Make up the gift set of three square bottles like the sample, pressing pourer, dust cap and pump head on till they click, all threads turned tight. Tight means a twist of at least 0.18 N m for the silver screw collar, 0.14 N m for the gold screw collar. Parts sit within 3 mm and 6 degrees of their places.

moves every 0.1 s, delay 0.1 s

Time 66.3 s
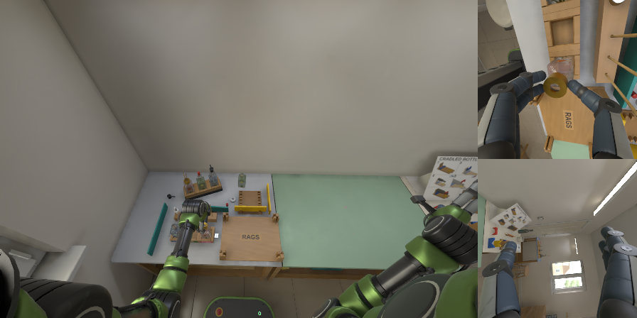C548 R658612317580496559497400498126t500425646i512574647m488574647e563656247 L454731344495598480523521595033t500525645i512475646m488474646e446656254

hold
Lt500498500i500499500m500501500
Lt500492498i500503499m500505499
Lt500490497i500505498m500507498
Lt500491497i500506498m500507498
L500500499500508500500t500491497i500508498m500509498
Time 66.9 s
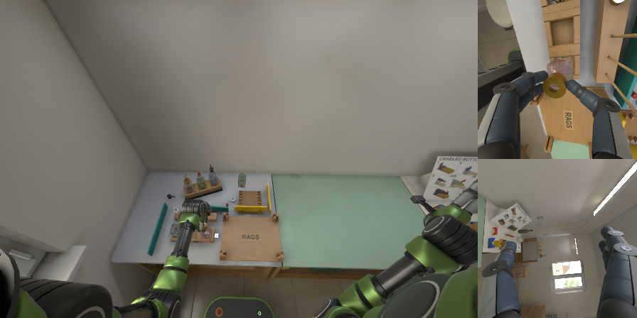C548 R658612317580496559497400498126t500425646i512574647m488574647e563656247 L454731344495598479523521595029t500522645i512478646m488475647e446656254

L500499499500522500500t500489496i500509497m500510497
L501499498500540500500
L501499498500555500500t500488496m500511497
L502500497500566500500
L502500498500571500500i500509497
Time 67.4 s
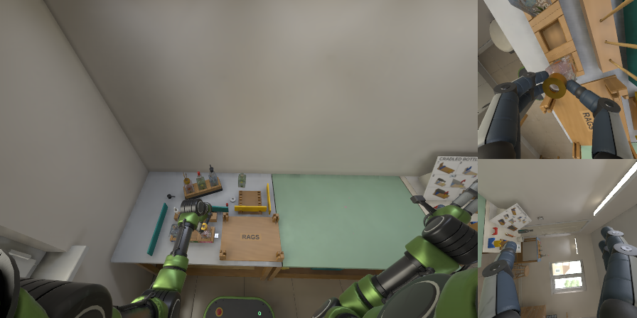C548 R658612317580496559497400498126t500425646i512574647m488574647e563656247 L454731343487598483559522578028t500522644i512479646m488475646e446656254

L502500497500574499500m500512497
L501500497500575499500t500486495i500510497m500513496
L500500497500575499500t500484495i500512497m500514496
L500500497500575499500
L499500497499575500500i500512496
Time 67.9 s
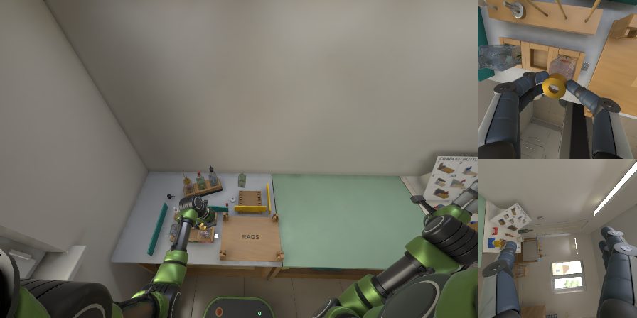C548 R658612317580496559497400498126t500425646i512574647m488574647e562656247 L455731343478598499598522504027t500521644i512479646m488475646e446656258

L499500497499575500500t500485495m500515495
L498500497499575500500
L498500497499574500500
L497500497499574500500
L497500498500574500500
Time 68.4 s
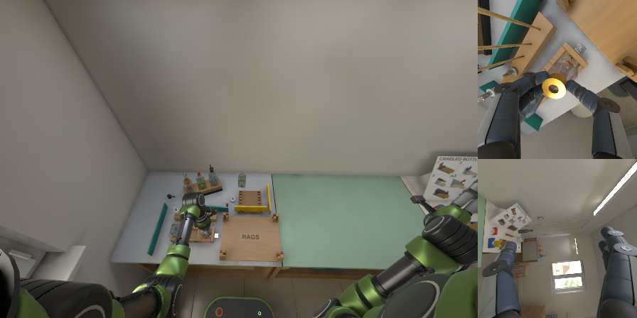C548 R658612317580496559497400498126t500425646i512574647m488574647e563656247 L454731343489598519547521415027t500521644i512479646m488475646e446655263

L497500498500575500500
L497500499500575500500
L497500499499575501500
L497500500499575501500
L497500500500575501500
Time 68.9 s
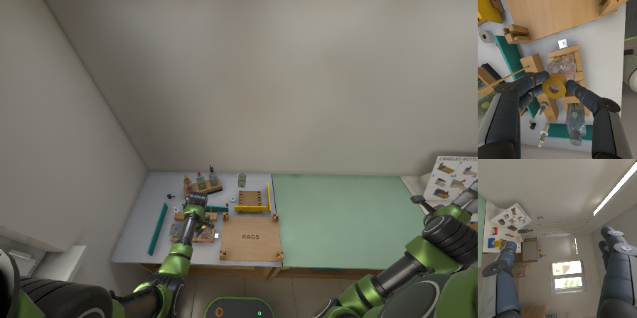C548 R658612317580496559497400498126t500425646i512574647m488574647e563656247 L454731343510598519454522414027t500521644i512479646m488475646e447655263

L498500500500575501500
L498500500500575501500
L498500501500575501500
L498500501500574501500
L499500501500574500500
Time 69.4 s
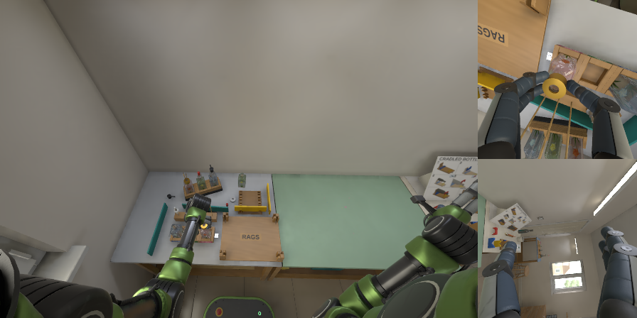C548 R658612317580496559497400498126t500425646i512574647m488574647e563656247 L454732343521598504404522483027t500521644i512479646m488475646e447655260

L499500501501574500500
L500500502501572500500
L500500501501566501500
L500499502501558501500
L500499501501543500500
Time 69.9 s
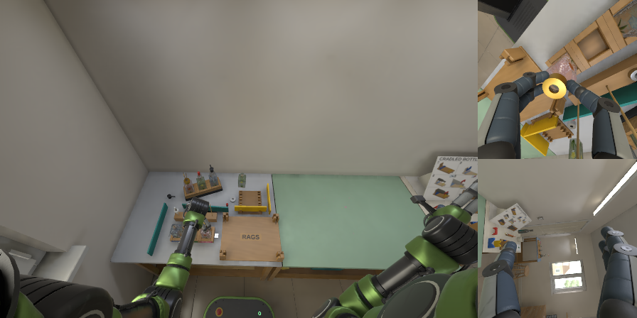C548 R659612317580496559497400498126t500425646i512574647m488574647e563656247 L454732343514598483437522575027t500521644i512479646m488475646e447656256

L499499500501527500500
hold
hold
hold
hold
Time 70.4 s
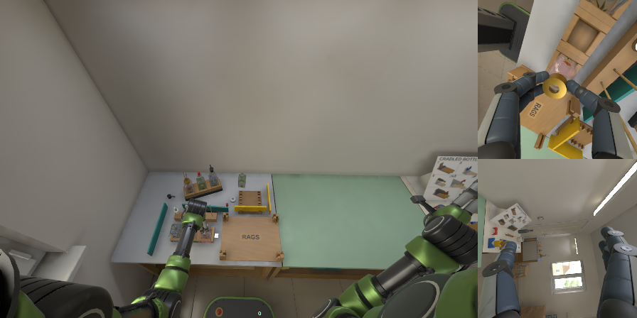C548 R658612317580496559497400498126t500425646i512574647m488574647e563656247 L454732344508598481463521591027t500522645i512479646m488476646e446656254

hold
Lt500492498i500505499m500507498
Lt500501500i500501500m500501500
Lt500501500i500499500m500499500
Lt500502500i500497500m500497500
Lt500503500i500496500m500496500
Lt500507500i500492500m500494500
Li500492500
Li500495500m500499500
